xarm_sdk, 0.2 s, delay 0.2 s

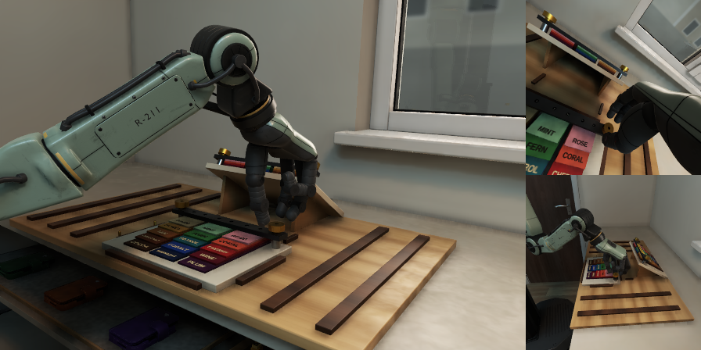R 468 -346 88, 0 0 -100, 89 -46 0, 32, tips 19 31 149, 31 81 150, 8 82 150, -13 49 79. Camera -167 -533 277, 93 31 -20, 32 -95 3
arm.set_servo_cartesian([468.0, -346.3, 87.8, 180.0, -0.1, 62.4])
arm.set_gripper_position(235)
arm.move_thumb(19.3, 30.7, 149.2)
arm.move_index(30.9, 81.3, 150.1)
arm.move_middle(8.3, 82.1, 149.7)
arm.move_ring(-13.3, 48.7, 79.5)

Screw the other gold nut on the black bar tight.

arm.set_servo_cartesian([470.9, -339.0, 89.9, 180.0, -0.1, 62.5])
arm.set_gripper_position(239)
arm.move_thumb(19.5, 30.4, 149.2)
arm.move_index(30.9, 81.6, 150.0)
arm.move_middle(8.2, 82.4, 149.7)
arm.move_ring(-13.3, 48.7, 79.6)
